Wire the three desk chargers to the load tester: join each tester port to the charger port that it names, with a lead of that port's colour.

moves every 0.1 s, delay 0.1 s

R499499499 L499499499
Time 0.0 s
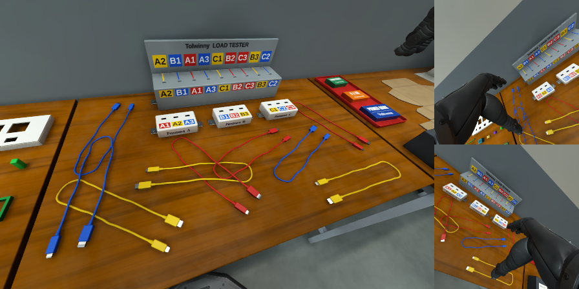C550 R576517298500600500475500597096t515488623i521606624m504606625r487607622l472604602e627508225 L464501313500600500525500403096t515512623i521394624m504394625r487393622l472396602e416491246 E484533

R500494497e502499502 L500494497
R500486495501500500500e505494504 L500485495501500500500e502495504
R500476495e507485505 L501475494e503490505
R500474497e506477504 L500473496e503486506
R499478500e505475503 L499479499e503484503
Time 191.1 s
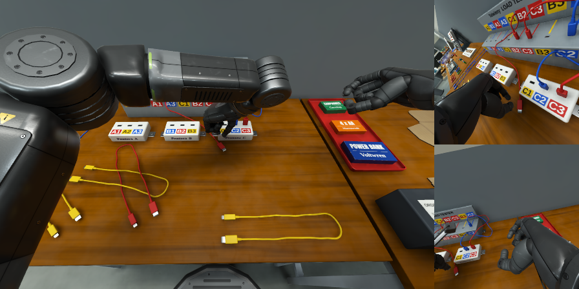C550 R572554326436571530542500591015t517526606i517568607m506543574r490540566l479539560e637545229 L505588335500600500586500450000t515463624i516445625m507457574r490460566l479461559e453528297 E500536

Lt500494498i501506498m500500498r500500498l500500499
Lt499500500i500501500m500500501r501500500l501500500
Lt500497499i500503499m500500499r500500499l500500499
Lt500498500m500500497r500500497l500500497
L500504499t500501501i499497501m500500501r500500501l500500501
L500513499i499496501e501515504
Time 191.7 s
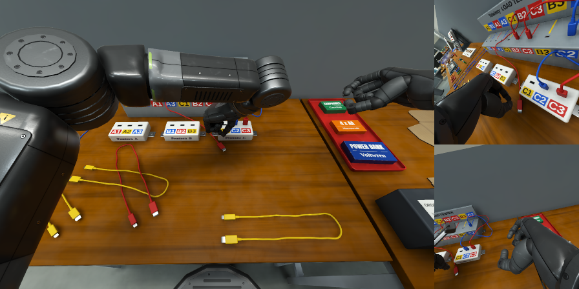C550 R572554326436571530542500591015t517526606i517568607m506543574r490540566l479539560e637545229 L505588335500600500586500450000t515460623i517448624m507457571r490460564l479461557e453528297 E500536

L500521499r500500502l500500502e500527507
L499525499e499533508
L499522499e499526505
L499517499
L499512499
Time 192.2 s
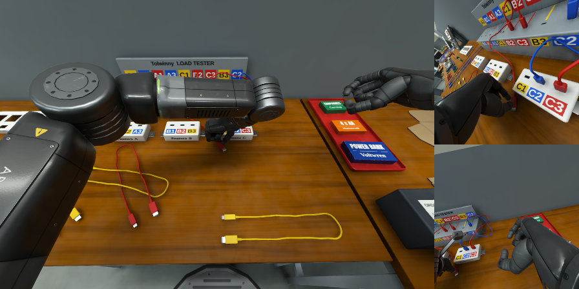C550 R572554326436571530542500591015t517526606i517568607m506543574r490540566l479539560e637545228 L505598335500600500586500450000t515462624i516444625m507457574r490460566l478461559e453538299 E500536

L499510499e502512502
L499507499e501511502
L499505499
hold
hold
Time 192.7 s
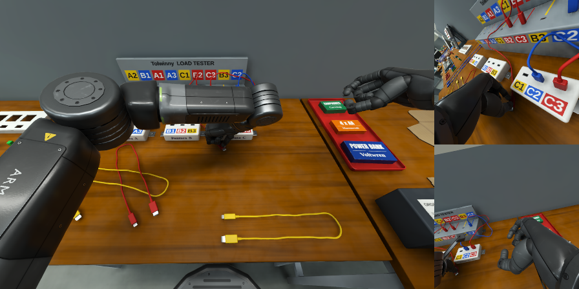C550 R572554326436571530542500591015t517526606i517568607m506543574r490540566l479539560e637545229 L505601335500600501586500450000t515462624i516444625m507457574r490460566l478461559e452542300 E500536

L499504494
L499503489t501501500e501495499
L500502483e501489498
L500502480i500499501e501484497
L498502480t499501500e500487498
L496500484t499500500e499488498
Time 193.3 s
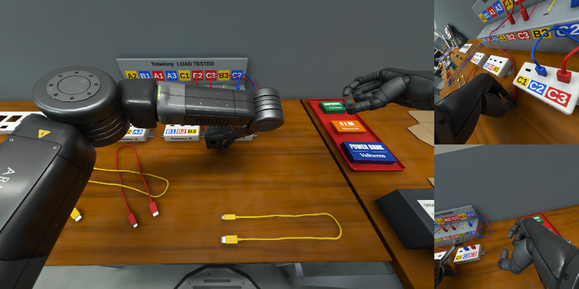C550 R572555326436571530542500591015t517526606i517568607m506543574r490540566l479539560e637545229 L505601330500600500586500450000t516463624i516444625m507457574r490460566l478461559e452538299 E500536

L496490490e500482496
L497481495e502476494
L499470498e503471492
L499463499e504465489
L499454500e504464487
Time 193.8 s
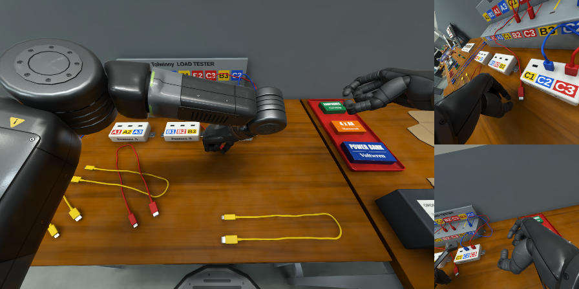C550 R572555326436571530542500591015t517526606i517568607m506543574r490540566l479539560e637545229 L504596326500600500586500450000t515463624i516444626m507457574r490460566l478461559e452529297 E500536

L499449500e502464485
L500448499e503466484
L499454498e502473486
L499462499e502479488
L499472499
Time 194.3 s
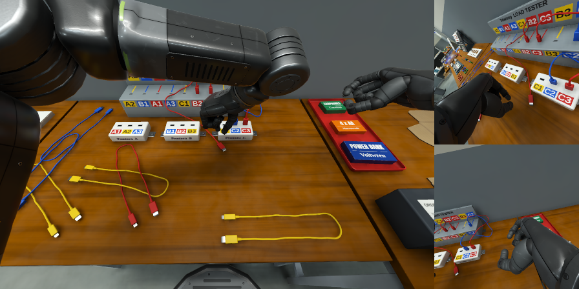C550 R572554326436571530542500591015t517526606i517568607m506543574r490540566l479539560e637545229 L504574326500600500586500450000t515463624i516444626m507457574r490460566l478461559e452512290 E500536

L499484500
L499493499
hold
hold
R489505500498503498500t500501500 L489497498499499497500t500505500i499495499e489494497
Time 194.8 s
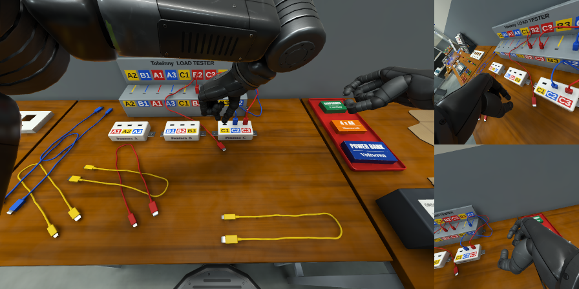C550 R572554325436571530542500591015t517526606i517568607m506543574r490540566l479539560e637545229 L504566326500600500586500450000t515463624i516444626m507457574r490460566l478461559e452508288 E500536

R477511502495507495500 L479495497497499494500t500509500i499492499e474489494
R464519503492510492500e488470537 L466493496496499491500t500508500e459489493
R457523504490512490500e480462549 L460493495494499489500e450495494
R454526504489514489500e470458558 L456492494493499487500e443500493
R452527505489515489500e458458566 L454490494493498486500
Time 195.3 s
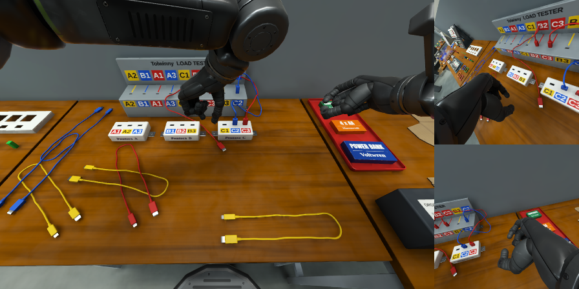C550 R561561327446579529552504585014t517526606i517568607m506543574r490540566l479539560e633535241 L494565325510599495586489451009t515471624i515436625m507457575r490460566l478461559e438505286 E500536

R451528505489515489500e448460567 L453490493493498486500
R452528505489515489500e440467565 L453491493493498487500
R452528504488514489500e431474561 L453490493493499487500
R452528504488514489500e426483556 L452491494493499487500
R452527505489514489500e424491549 L453491494493499486500
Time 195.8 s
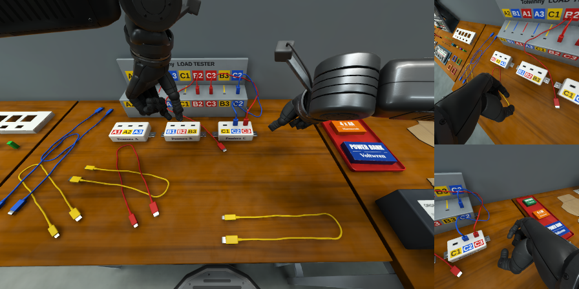C550 R540576330468592524572508569014t517526606i517568607m506543574r490540566l479539560e609518272 L474561322532593484582464456010t515471624i515436625m507457575r490460566l478461559e410509279 E500536

R452527505489514489500e423500543 L453491494493498486500
R455526505489513490500e426508535 L453492493493498487500
R458525505490513491500e430514528 L454492493493498487500
R461524505491512491500e433517520 L458492494493499488500
R464522504492511492500 L464492494494499489500
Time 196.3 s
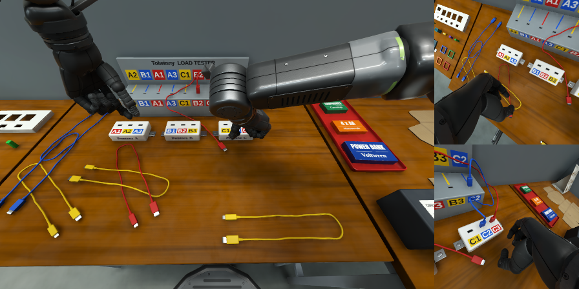C550 R519589332489599511587505549014t517526606i517568607m506543574r490540566l479539560e574518291 L452556319553581475573442464010t515471624i515436625m507457575r490460566l478461559e389518267 E500536

R471519503493509493500 L471494495495499492500
R479513502495507495500 L478495496496499494500
R488507501497504498500 L488496497498500496500
L495498498499500498500
R500500499500500500500
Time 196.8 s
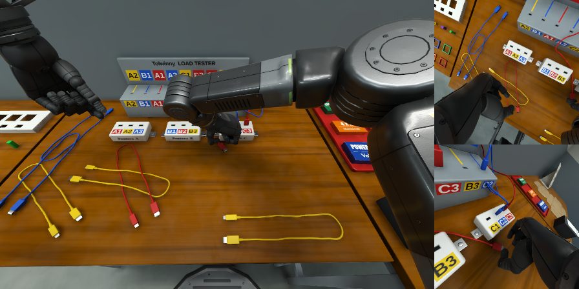C550 R507598333500600501593500536014t517526606i517568607m506543574r490540566l479539560e553526296 L439554317564571470564429470010t515471624i515436625m507457575r490460566l478461559e382524261 E500536

R501499499
hold
hold
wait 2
R503499499 L503498499
hold
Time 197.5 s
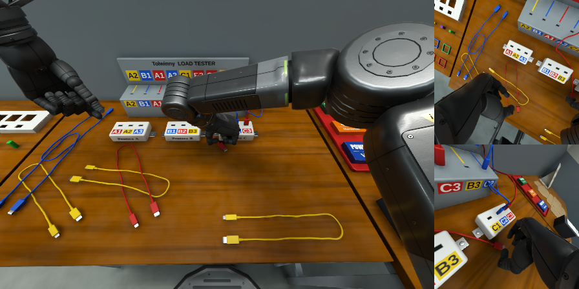C550 R506598333500600501593500536014t517526606i517568607m506543574r490540566l479539560e552527296 L439554317564570470564429470010t515471624i515436625m507457575r490460566l478461559e381524261 E500536

hold
hold
hold
R501507499500502500500
R502516499499503500500
R502521499499503500500
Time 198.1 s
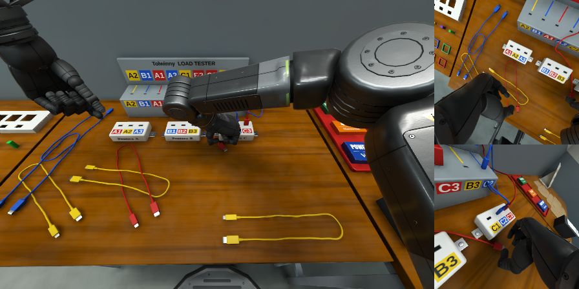C550 R507598334500600501594500535014t517526606i517568607m506543574r490540566l479539560e552527296 L439554317564571470564429470010t515471624i515436625m507457575r490460566l478461559e382524261 E500536

R502519499500502500500
R501515499
R501512499
hold
R501502499
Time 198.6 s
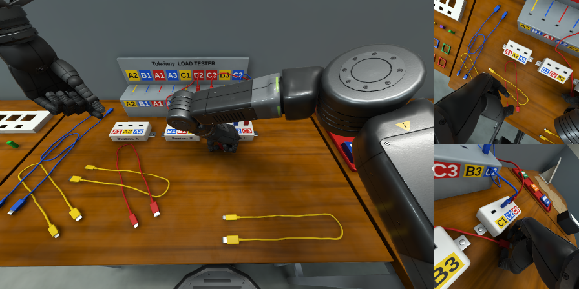C550 R507607333500600500595500532014t517526606i517568607m506543574r490540566l479539560e551533297 L439554317564571470564429470010t515471624i515436625m507457575r490460566l478461559e382524261 E500536

Ri500500501
R501500499t500504500i500496501
hold
Rt500504500i500495500
Ri500495500
Rt500502500
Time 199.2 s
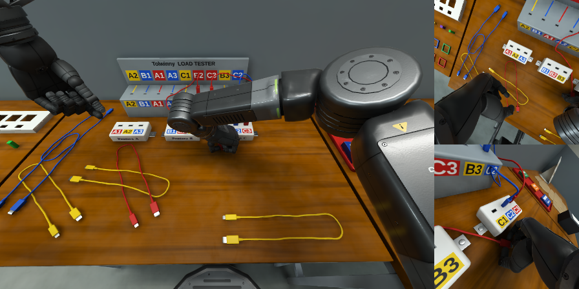C550 R507608334500600500595500532009t517530606i518564607m506543574r490540566l479539560e551533298 L439554317564571470564429470010t515471624i515436625m507457575r490460566l478461559e382524261 E500536

Rt500502500i500496500
Rt500499500i500499500
Rt501503498i501496498m500500498r500500498l500500498
Rt501507496i502492496m500500497r500500497
Rt501509496i502492496m500500497l501500497
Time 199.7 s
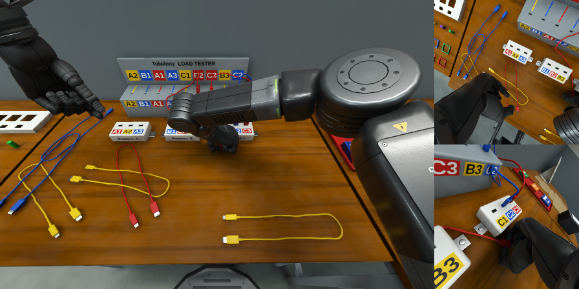C550 R507608334500600500595500532006t518531606i518561607m506543574r490540566l479539559e551533298 L439554317564571470564429470010t515471624i515436625m507457575r490460566l478461559e382524261 E500536

R500497499t500509496i501490496m500500497r500500497
R500493499t500509497m500500497r500500497l501501497
R501487499m500500497r500500497e500492498
R502480499i502490495m500500497r500500497l500500498e501488497
R501471499501500501500t500509496m500500497r500500497l500500498e503482495
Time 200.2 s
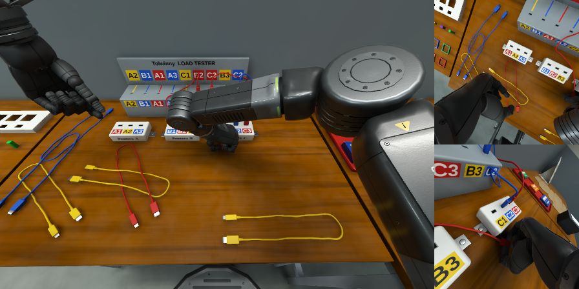C550 R507606333500600500595500532004t518532606i518560608m507543569r490540561l479540555e551532297 L439554317564570470564429470010t515471624i515436625m507457575r490460566l478461559e382524261 E500536

R499462499502498503500
R497461499504494505500m500500497r500501498l500501498 L506499499
R494467499508490507500 L513499500
R492474498511487509500 L522499501
R491479498512485511500m500501498r499501498l500501499 L530498502
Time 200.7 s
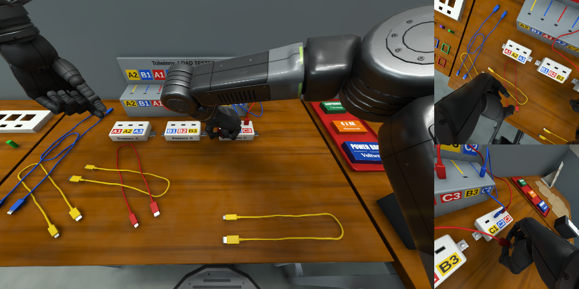C550 R506591333495600505592503539004t518532606i518560608m507543565r491540558l479540552e556522294 L441554317564571470564429470010t515471624i515436625m507457575r490460566l478461559e382523262 E500536

R492480499511485511500 L536498502e516490515
R492481499511485511500 L541498502e520489518
R491481499512486510500m500501500r500502499 L542499503e522488518
R491481498512485511500 L543499503
R491481499512485511500 L541500504
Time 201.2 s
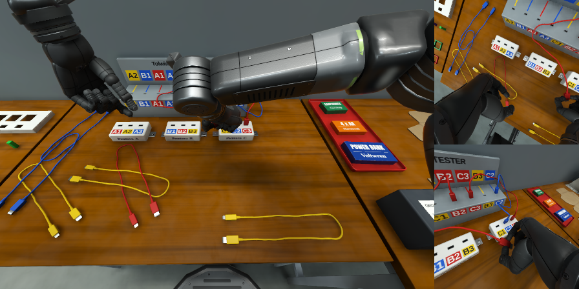C550 R500581334475595520579508561005t518532606i518560608m507544563r490542556l478541551e567516291 L457554319564571470564429470010t515471624i515436625m507457575r490460566l478461559e390519269 E500536

R492481500511485511500e523495493 L539500505
R491482499511486510500e523498494 L535502507
R492481499512486510500e524502495 L531503510
R492482499512486511500e523506496 L526506512
R492482501511486511500 L522506514
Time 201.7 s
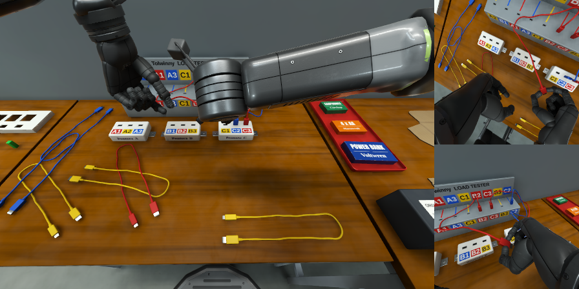C550 R495572334454584529561506579005t518532606i518560608m507545563r490543556l478541551e577515288 L475554322564571470564429470010t515471624i515436625m507457575r490460566l478461559e401516278 E500536

R493485500510487509500 L517507513
R494487499508489507500 L513505511
R495491499506493505500 L509503507
R497494499503496503500
hold
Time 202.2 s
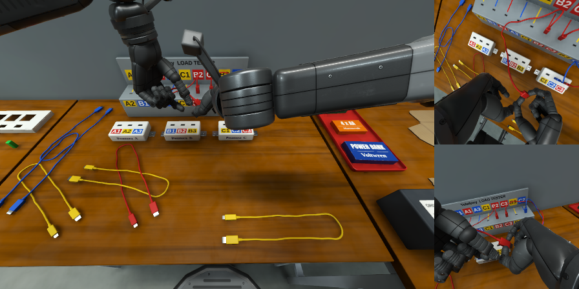C550 R490565335437572530544501590005t518532606i518560608m507545563r490543556l478541551e586518286 L482557328564571470564429470010t515471624i515436625m507457575r490460566l478461559e409517283 E500536

L500499499
R501499499
hold
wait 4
L499499499
hold
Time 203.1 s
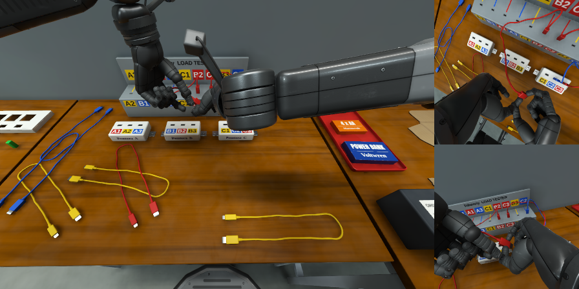C550 R490565335436571530542500591005t518532606i518560608m507545563r490543556l478541551e587518286 L483558328564571470564429470010t515471624i515436625m507457575r490460566l478461559e409517283 E500536

hold
hold
hold
Rt500507497 L504500503499497499500t500498500
Ri502491495 L507502508498493497500t501494499i501504499m500500498r500500499l500500499
Rt499506497 L509504511498491496500t500499500i500499500m499500500r500500501l501500500
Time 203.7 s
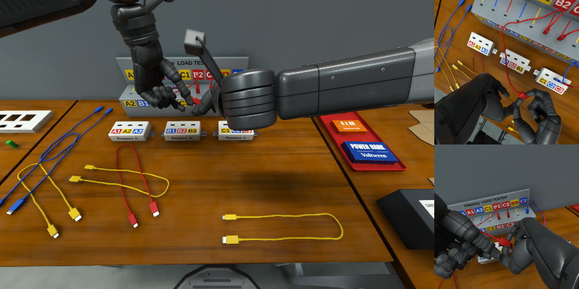C550 R490565335436571530542500591005t518532606i518560608m507545563r490543556l478541551e587518287 L483558328565570470564429471010t515471624i515436625m507457575r490460566l478461559e409517283 E500536

Ri501492495 L509504512499492496500t500496499i500504499m500500499r500500499
L509503511t501493498i501507498m500500497r500500497l501499498
Ri501493496 L508502509t501490497i501510497r500500497l501500497
Rt500505498 L505501505t499504501i499497501m500500501r500500501l500500501
L502500502i499494502l500500502
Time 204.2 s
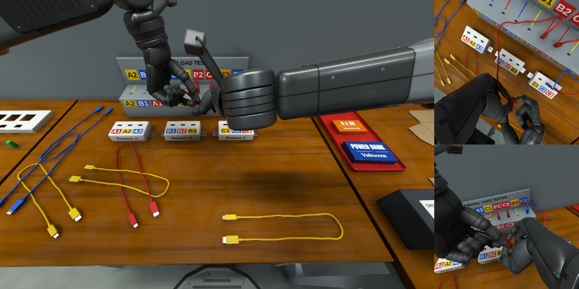C550 R490565335436571530542500591005t518532606i518560608m507545563r490543556l478541551e587518286 L487560334571566475563425479000t516463623i516443623m506456571r490460563l479460557e412519286 E500536

Lt500508502i499493502l500500502
Lt500500501i499499501l500500501
Lt500495500i500504500
hold
Lt500494500i501506500
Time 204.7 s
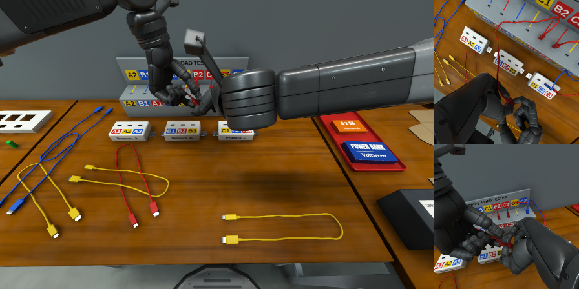C550 R490565334436571530542500591005t517532607i518560608m507545563r490543556l478541551e587518286 L487560335571567476563425478006t515468625i515438626m506457574r490460566l479461560e413519286 E500536

Lt500496500i500504500
Lt500496500i500505500
Lt500497499i500503499
Lt501492497i501508497m500500499r500500499l500500499
Lt501487496i502513496m500500497r500500497l500500497
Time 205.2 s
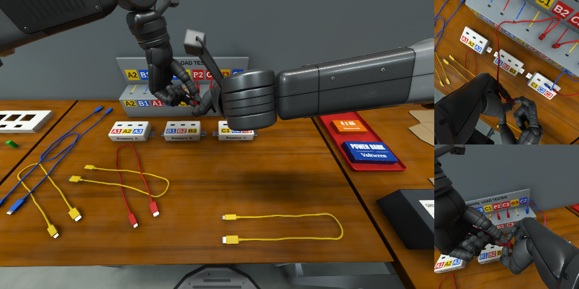C550 R490565334436571530542500591005t517532607i518560608m507545563r490543556l478541551e587518286 L487560335571567476563425478000t515463625i516443626m506457574r490460566l479461560e413519286 E500536

Lt501486495i502514495l501500497
Rt500504498i501495497 Lm500500497r500500497
Rt500501499i500498499 Lm500500497r500500497l501499498
Rt500499500i500501500 Lm500500497l500500498
Rt500498500i500501500 Lm500500497r500500497l500500498
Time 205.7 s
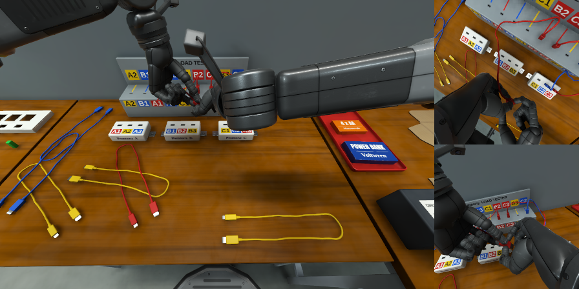C550 R490565334436571530542500591006t518532606i518561608m507545563r490543556l478541551e587518286 L487560335571567476563425478000t515462624i516444626m507456569r490460561l479460556e413519286 E500536

Rt500497500i500502500 Lm500500497r500500497l500500498
Rt500497500i500503500
Rt499495500i499506500m500500502r500499501l500499501 Lm500500497r500499498l500499498
Rm500499505r500497503l501498503
Rt500498500m500498507r500498506l500498505
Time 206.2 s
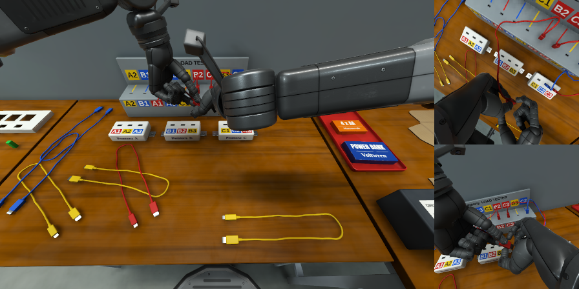C550 R490565334436571530542500591013t517527607i518566608m507545564r490542557l478541552e587518286 L487560335571567476563425478000t515462624i516444626m507456565r491460558l479460553e413519286 E500536

Rm500499507r500499504 Lt502487496m500499498r499499499l500499499
R501499499m500500506r500500503
R506496497r500500502l501500502
R511493494r500500502 Lr500499499l500499499
R517493491m500500501r500500502l501500502e516495490
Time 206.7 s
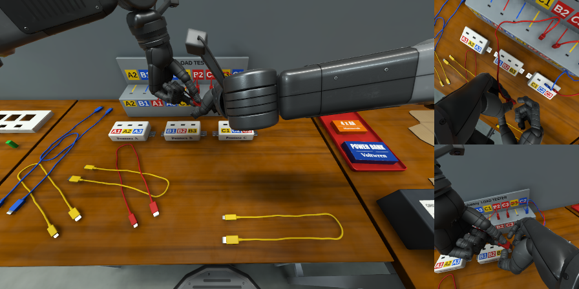C550 R491564334436571530542500591015t517526607i517568608m507544573r490540562l479539557e587518286 L487560335571566476563425478000t515463624i516444626m507455563r490459557l478459552e413519286 E500536

R519497490r500500502l500500502
R518501491r500500502
R514503493r500500502
R508503495
R504502497
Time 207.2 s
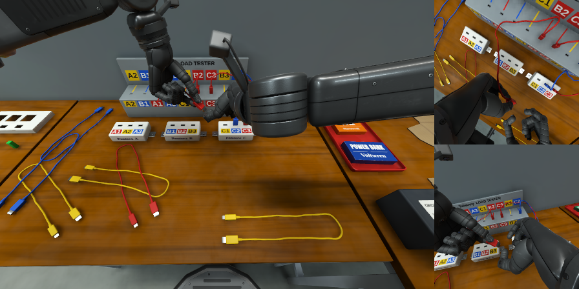C550 R499565331436571530542500591015t517526607i517568608m507543574r490540565l479539559e595518282 L487560335571567476563425478000t515463624i516444626m507455563r490458556l478458551e413519287 E500536

hold
hold
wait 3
R499499499
hold
hold
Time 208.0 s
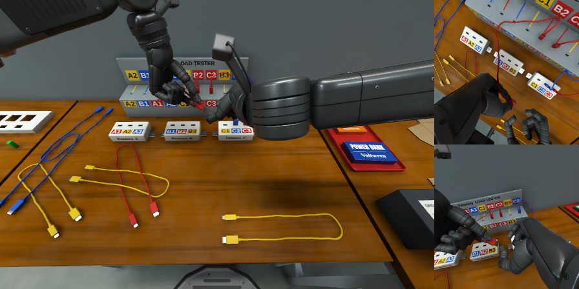C550 R499565330436571530542500591015t517526607i517568608m507543574r490540566l479539559e596518282 L487560335571567476563425478000t515463624i516444626m507455563r490458556l478458551e413519286 E500536

hold
R502498499 L499493501502503502500
R503497499500499500500 L497486503505507504500
R505497500 L496478505509511506500
R505497500500498500500 L495474507511513507500e510484496
R506497499 L494471508512515507500e511482495
